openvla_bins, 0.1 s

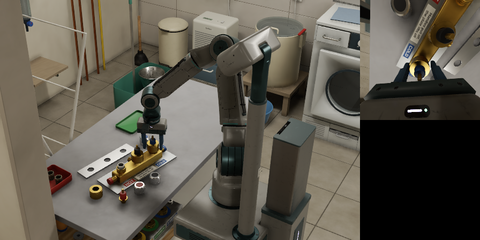R -108 103 2242, 1 84 55, -99 -7 12, 56. Base. Camera 1387, 0 -84 -55

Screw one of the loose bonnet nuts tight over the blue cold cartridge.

128 127 128 128 122 124 129 128 128 128
